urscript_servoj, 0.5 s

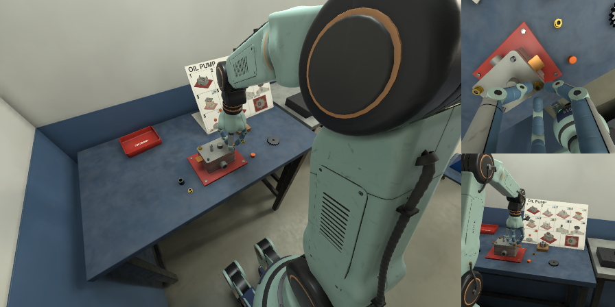R joints 11 4 106 3 59 146, 408 -73 106, 1 1 -100, -93 -37 -1, 22, tips 0 -19 147, 17 10 146, -17 9 146. Torso joints 157. Camera 46 168 554, 55 -36 -76, -55 -84 0
servoj([0.1875, 0.0730, 1.8489, 0.0536, 1.0220, 2.5526])
rq_move(215)
set_thumb([0.000, -0.019, 0.147])
set_index([0.017, 0.010, 0.146])
set_middle([-0.017, 0.009, 0.146])
set_torso([0.157])

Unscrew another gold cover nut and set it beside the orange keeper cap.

servoj([0.1865, 0.0887, 1.8695, 0.0542, 0.9850, 2.5495])
set_thumb([0.000, -0.019, 0.146])
set_index([0.016, 0.010, 0.146])
